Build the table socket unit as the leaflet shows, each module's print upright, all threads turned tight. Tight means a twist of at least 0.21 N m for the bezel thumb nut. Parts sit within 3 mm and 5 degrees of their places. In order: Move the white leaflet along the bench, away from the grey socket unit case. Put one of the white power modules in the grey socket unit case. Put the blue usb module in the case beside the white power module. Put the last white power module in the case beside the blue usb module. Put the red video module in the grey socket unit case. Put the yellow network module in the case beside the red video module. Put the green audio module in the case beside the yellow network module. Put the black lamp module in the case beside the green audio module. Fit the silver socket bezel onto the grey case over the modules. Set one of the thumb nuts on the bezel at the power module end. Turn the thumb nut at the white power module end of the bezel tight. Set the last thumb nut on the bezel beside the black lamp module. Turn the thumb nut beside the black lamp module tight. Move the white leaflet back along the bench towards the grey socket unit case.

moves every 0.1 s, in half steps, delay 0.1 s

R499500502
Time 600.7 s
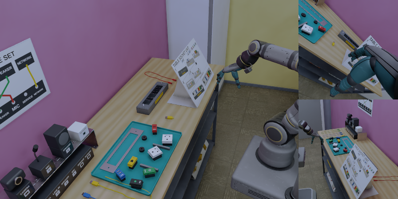C533 R577655506500600500419500558081t513490603i518589604m503590605e630609421

R499506502
R499518502e500518500
R499536502e500536500
R499552502e500548500
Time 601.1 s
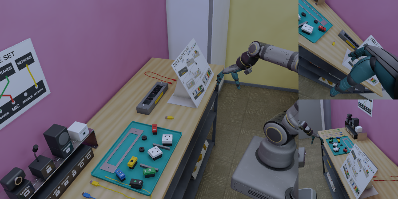C533 R577657506500600500419500558081t513490603i518589604m503590605e630609421

R499556502e500548500
R499554502e500546500
R500546503e500546500
R500538503e500546500
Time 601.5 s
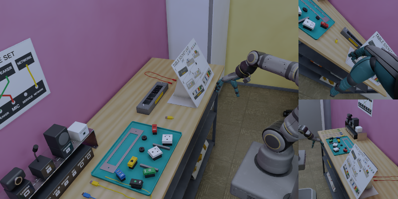C533 R577666506500600500419500558081t513490603i518589604m503590605e630618421

R499526502e500540500
hold
R499502502
hold
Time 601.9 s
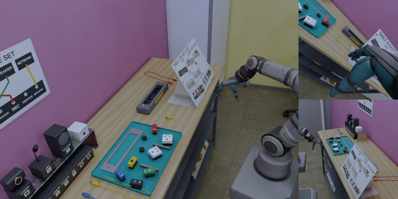C533 R577671506500600500419500558081t513490603i518589604m503590605e630626421

hold
hold
R499474502t500502501i500498501m500497500
R499442502t500508501i500492501m500492500
R497404500t500511501i500489501m500488500
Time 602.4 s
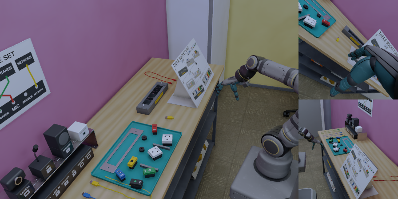C533 R577671506500600500419500558081t513490603i518589604m503590605e630625421

R488382498498500499500t500512500i500488500m500488500
R459392488497500495500t500512500i500489500m500488500
R425418476495500493500t500503500i500499500m500499500
R392456463492500491500t501517499i500489499m500493499
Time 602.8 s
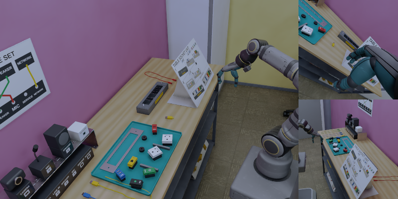C533 R575651505501600500419501558058t513504604i518574605m503575605e627624423

R374482456490500490500t500504500i500496500m500496500
R364498453490500487500m500495500
R368502454492500488500
R387502462492498491500
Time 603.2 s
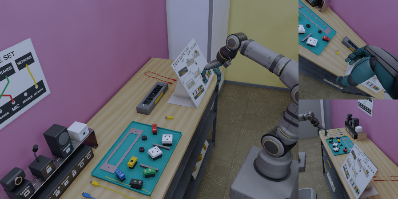C533 R553645497509599494419511558044t513512604i518568605m503569605e620621431

R416502471494498495500
R451500484497500498500
R481500492
hold
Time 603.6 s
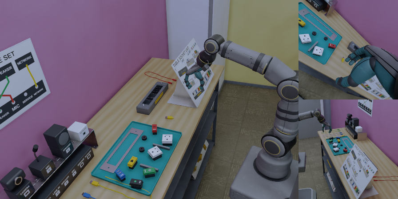C533 R536645490514599490420517557046t513510605i518569606m503569605e612620439

hold
R500500503
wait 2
R500500503
R499500504
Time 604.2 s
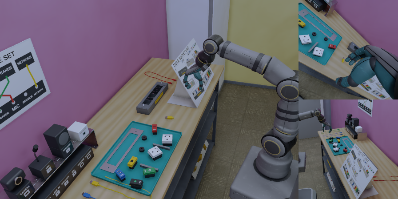C533 R536645490514599490420517557046t513510605i518569606m503569605e612620439

hold
hold
hold
hold
B502497501
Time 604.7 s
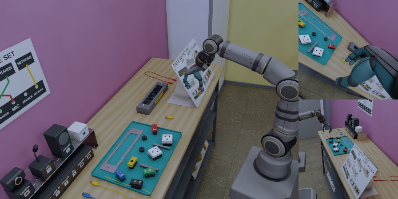C533 R536645490514599490420517557046t513510605i518569606m503569605e612620439

B505491502
B508483503
B511476504
B515470506
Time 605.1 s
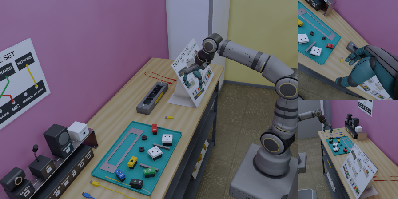C533 R536645495514599490419517557046t513510605i518569606m503569605e612620443

B518464508
B521458509
R502500504 B524453509
B526449510
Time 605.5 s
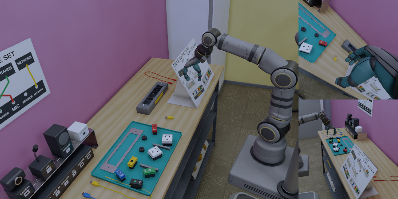C533 R538645511514599491418517555046t513510605i518569606m503569605e615620459

B528445511
B530441512
B531438512
B532437513
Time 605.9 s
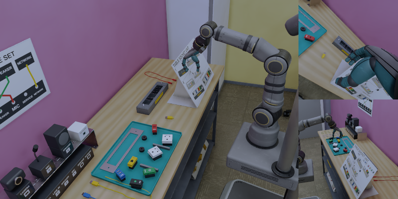C533 R539645535514599491416517552046t513510605i518569606m503569605e618620484

B533436513
B533435513
B533435513
B532436513
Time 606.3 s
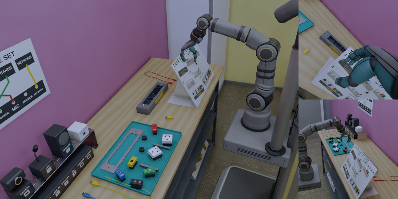C533 R540645562515599492414517549046t513510605i518569606m503569605e620620515

B531438513
B530440512
B529443511
B527447510
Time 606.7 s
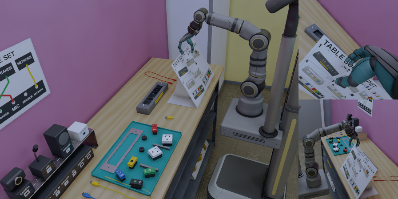C533 R539645588515599492413517546046t513510605i518569606m503569605e622620544

B525452510
B522457509
B519462508
B516468506
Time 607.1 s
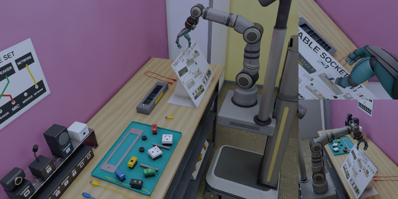C533 R538645606515599492412517543046t513510605i518569606m503569605e622620567

B512475505
B509481504
B506488503
hold
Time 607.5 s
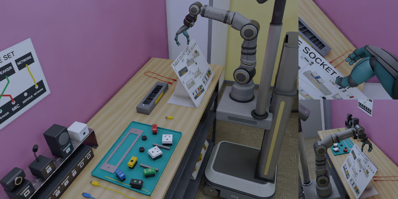C533 R538645617515599493411517542046t513510605i518569606m503569605e622620580

hold
hold
hold
hold
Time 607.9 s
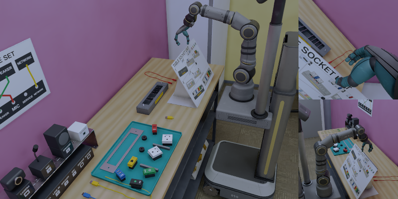C533 R537645618515599493411517542046t513510605i518569606m503569605e621620581

R500512497t500504500i500495500m500495500
R500526494t500510500i500490500m500490500
R502542493t500505500i500497500m500499500
R502550493500498500500t501517497i500489498m500495499
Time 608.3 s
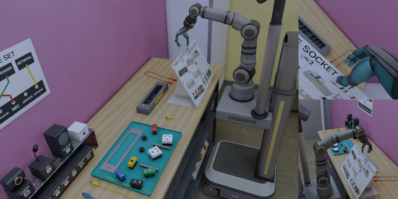C533 R537648617515599493411517542034t513515605i518562606m504562605e622620580

R506554495t500502500i500497500m500496500
R512554495t500504499i500495499m500497499
R515546495t501515496i500488497m500493499
R512534495t500501500i500499500m500499500
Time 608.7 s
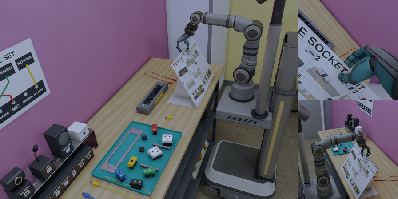C533 R539658616515599493410517541023t513522604i518557605m504559605e626620578

R506518498t500508498i500495499m500496500
R503508500t499490502i500508502m500502501
hold
Ri500506501
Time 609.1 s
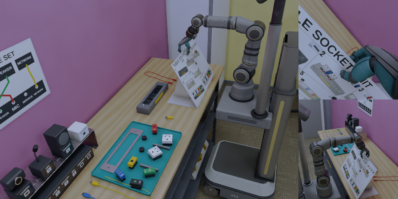C533 R540662615515599493410517541014t513528603i518553604m504556605e628621576

Rt500496501
Rt500502501i500497500m500497500
R498498501t500505500i500495500m500495500
Rt500506500m500495500
Rt500505500i500495500m500495500
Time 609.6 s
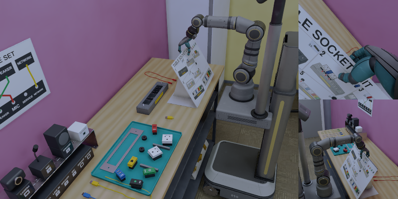C533 R540662615515599493410517541021t513522605i518556605m504556605e628621576

R498500501t500504500i500495500m500495500
Rt500504500i500495500m500495500
Rt500504500i500495500m500495500
Rt500504500i500495500m500495500
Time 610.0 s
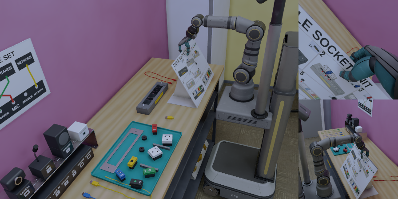C533 R540662615515599493410517541011t513527605i518551605m504551605e628621576

Rt500505500i500494500m500495500
Rt499500500i500494500m500495500
Rt500503499i500498499m500500499
Rt501508497i499496497m500499498
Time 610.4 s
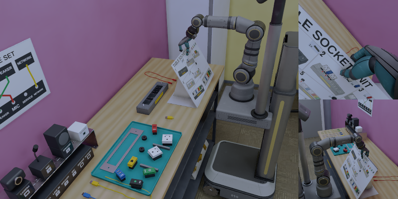C533 R540662615515599493410517541002t513531605i518545606m503545606e628621576

Rt501513496i499495497
Rt501511496m500498499
Ri500494498m500496499
hold
Rt501508497
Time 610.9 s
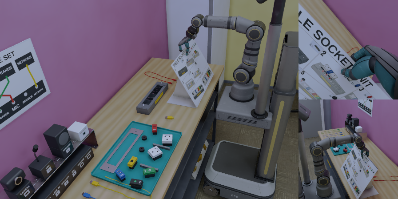C533 R540662615515599493410517541000t513533604i518545605m503546605e628621576

Ri499493497
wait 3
Re506500513
Re511500522
Re512500526
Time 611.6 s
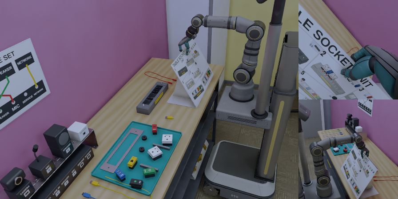C533 R540662615515599493410517541000t513533604i517544605m503545605e628621577

Re511500525
Re511500525
Re511500525
Re510502526
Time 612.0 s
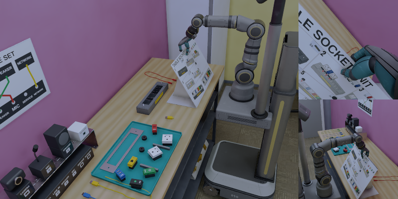C533 R540662615515599493410517541000t513533604i517544605m503545605e630621582

Re511502528
Re509504529
Re509504532
R506496498501500502500
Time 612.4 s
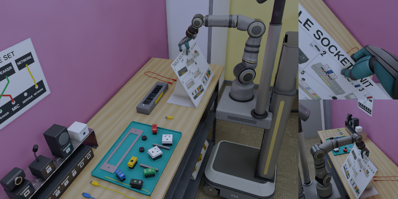C533 R540662615515599493410517541000t513533604i517544605m503545605e632621587

R518488493501500504500
R532482485504500507500
R544476480505500512500e566518512
R558474476506500513500e580528513
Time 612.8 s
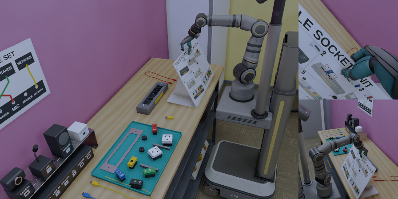C533 R544660613512599495410513541000t513533604i517544605m503545605e637622590

R569472469507500515500
R567464471506500513500
R553452475505500512500
R531436487
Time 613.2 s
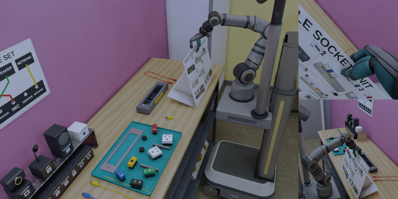C533 R555655609503600499409504542000t513533604i517544605m503545605e653628592

R513420494501500504500
R504412505500502500500
R501412513500506500500
R499432533500518500500
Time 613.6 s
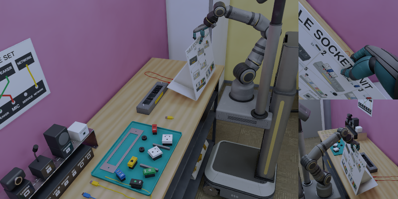C533 R559641607500600500409500542000t513533604i517544605m503544605e654629591

R498462555500534500500
R499486572500548500500t500509497i500495498m501496497e473486487
R500496579500554500500
R503500580500556500500
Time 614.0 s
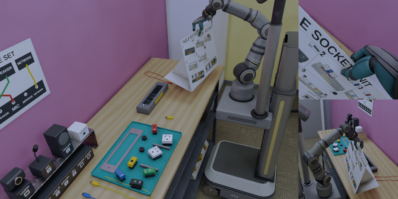C533 R559633617500600500422500562000t512533604i518544605m504545605e648626588

R503500577500556500500
R503500577500556500500
R503500577502556499500
R502500575502556499500
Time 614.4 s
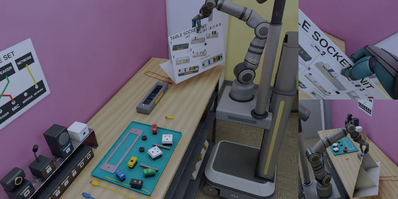C533 R560633630500600499445500584000t513533604i518544605m504544604e641623586

R502498572502556499500
R504498571500554500500
R504498571501554502500
R504498568501554502500
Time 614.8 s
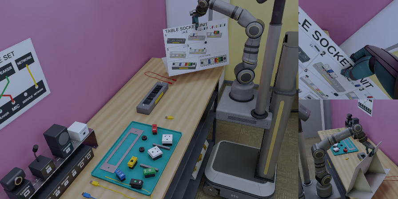C533 R560633645500600499483501599000t513533604i518544605m504544604e630621585

R501498565502554499500
R502500560502548499500
R502504554502544499500
R503512540500532500500
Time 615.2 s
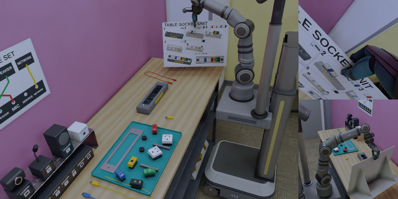C533 R561633657500600500516500599000t513533604i518544605m504544604e616621588

R502524527500520500500
R501534513500510500500
R500538506
R500538503
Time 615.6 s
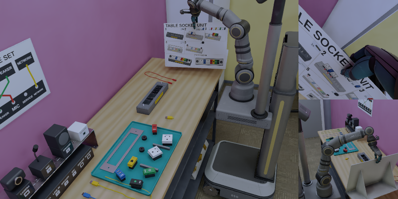C533 R561638662500600499529501596000t513533604i518544605m504544604e611621590

R501538502
R500534500t501509497m500497499
R500528500
R500518500
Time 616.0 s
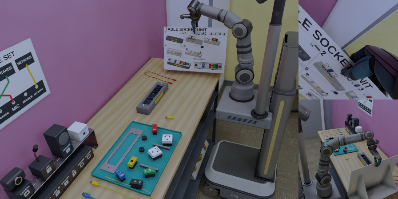C533 R561645662500600500529500596000t513533604i518544605m504545605e614621589

hold
hold
hold
hold
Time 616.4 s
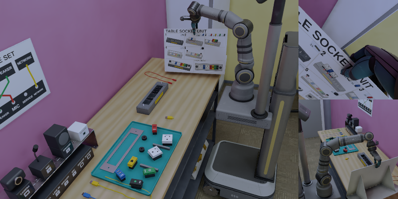C533 R561647662500600500529500596000t513533604i518544605m504545605e615621588

hold
hold
R500498500
hold
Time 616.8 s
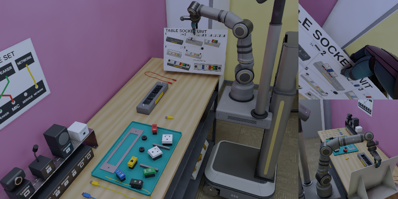C533 R561647662500600500529500596000t513533604i518544605m504545605e615621588

hold
R500500500500510500500
R500504500500518500500
R497520500
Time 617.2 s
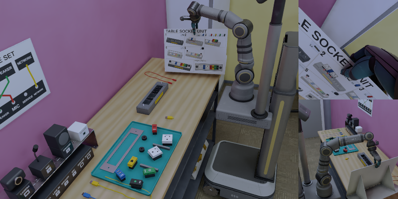C533 R561647662500600500533500594000t513533604i518544605m504545605e615621588

R500536503
R506538513498502501500
R512530529494500502500
R518522542491500505500
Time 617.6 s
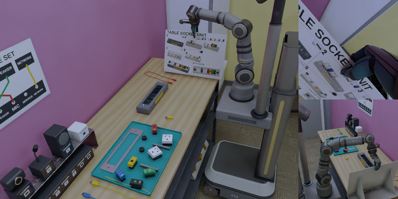C533 R562653663500600499537501593000t513533604i518544605m504544605e614621589

R519518550488500505500
R521516551488500505500
R519518550488500505500
R518520548490500504500
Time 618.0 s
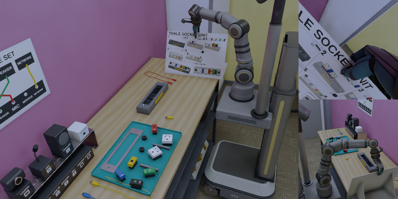C533 R565657670497600493537508592000t513533604i518544605m504544605e611622591

R517522544490500504500
R513520536493500504500
R512518529493500504500
R507512518
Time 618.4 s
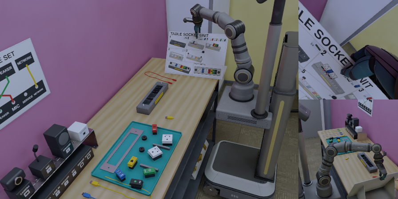C533 R568661679494599485537516592000t513533604i518545605m504545605e606623595

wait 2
Rt501506498i499496498
Rt500502499i500499499m500499499
Rt500499500i500501500m500501500
Rt500499500i500501500m500502500
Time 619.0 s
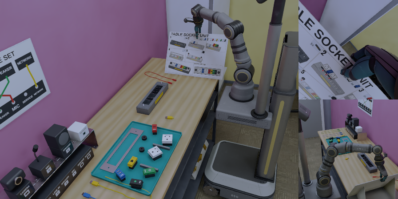C533 R569662680493598484537517591001t513532604i518545605m504545605e605624597

Rt500498500i500502500m500502500
Rt500498500i500503500m500503500
Rt500494500i500506500m500507500
Rt500488500i500512500m500512500
Ri500512500m500511500
hold
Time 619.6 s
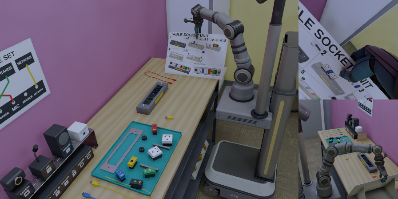C533 R569662680494599484537517591014t513526604i518552605m504553605e605624597

hold
hold
Rm499501500
hold
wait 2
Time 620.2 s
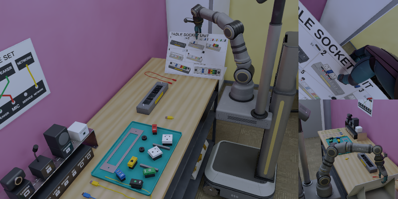C533 R569662680494599484537517591029t513518604i518561605m504560605e605624597

R500498503
R502490506
R504478510
R506458516
R506438519
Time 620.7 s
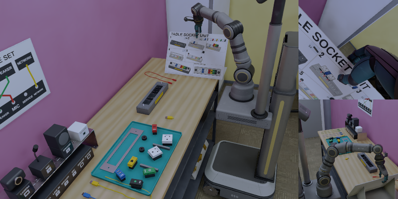C533 R569659682494598484537517591030t513518604i518561605m503561605e605624598

R505424515
R501424507
R501448502
R500476500
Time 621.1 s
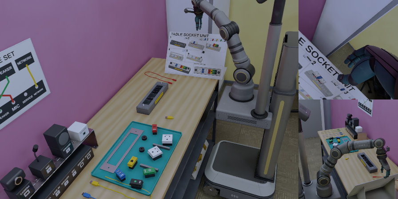C533 R570646684494599484537517591030t513518604i518561605m503561605e601627603

hold
hold
hold
R492498478502486499500t500493500i500506500m500507500
R482498452503470500500t500488500i500512500m500512500
